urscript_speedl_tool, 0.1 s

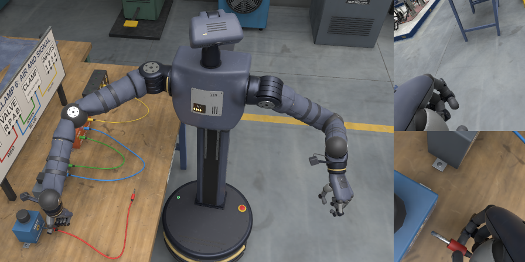R -546 1331 759, -22 86 -47, 13 50 86, 2, tips 19 34 106, 18 57 108, 6 46 62, -10 43 55, -22 42 51. L 451 1149 744, -22 97 -10, -40 1 92, 14, tips 17 -26 106, 17 -68 108, 6 -44 74, -10 -40 66, -22 -39 59. Base. Camera 1366, 0 72 70, 100 0 0

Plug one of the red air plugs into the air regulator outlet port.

speedl(in_tool([0.046, -0.001, 0.009, 0.00, 0.00, 0.00]), a=5) # right
rq_move(255) # right
set_thumb([0.000, 0.000, 0.000]) # right
set_index([0.000, 0.000, 0.000]) # right
set_middle([0.000, 0.000, 0.000]) # right
set_ring([0.000, 0.000, 0.000]) # right
set_little([0.000, 0.000, 0.000]) # right
speedl(in_tool([0.000, 0.000, 0.000, 0.00, 0.00, 0.00]), a=5) # left
rq_move(216) # left
set_thumb([0.000, 0.000, 0.000]) # left
set_index([0.000, 0.000, 0.000]) # left
set_middle([0.000, 0.000, 0.000]) # left
set_ring([0.000, 0.000, 0.000]) # left
set_little([0.000, 0.000, 0.000]) # left
set_base([0.000, 0.000, 0.00])
